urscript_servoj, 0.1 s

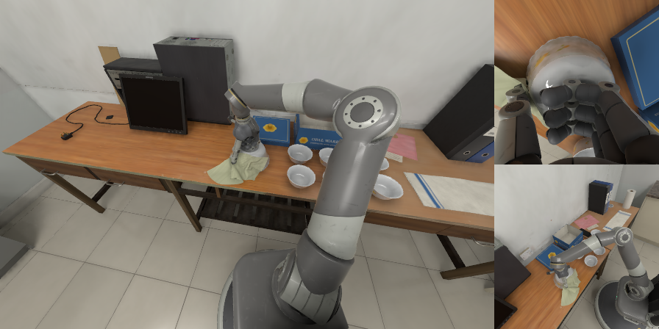R joints 35 38 69 96 -73 87 71, 613 89 816, 10 -14 -99, 62 -77 17, 48, tips 0 -99 173, 30 -27 115, 0 -27 115, -30 -26 114. Torso joints 494. Base. Head -5 48. Camera 17 150 1362, 67 -6 -74, -9 -100 0
servoj([0.6150, 0.6621, 1.2107, 1.6807, -1.2708, 1.5270, 1.2357])
rq_move(174)
set_thumb([0.000, -0.099, 0.173])
set_index([0.030, -0.027, 0.115])
set_middle([0.000, -0.027, 0.115])
set_ring([-0.030, -0.026, 0.114])
set_torso([0.494])
set_base([0.000, 0.000, 0.0000])
set_head([-0.0885, 0.8378])

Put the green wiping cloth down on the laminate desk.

servoj([0.5238, 0.6749, 1.1099, 1.6097, -1.2802, 1.5933, 1.5393])
rq_move(176)
set_thumb([0.000, -0.092, 0.176])
set_index([0.030, -0.022, 0.127])
set_middle([0.000, -0.021, 0.127])
set_ring([-0.030, -0.026, 0.116])
set_torso([0.493])
set_base([0.000, 0.000, 0.0001])
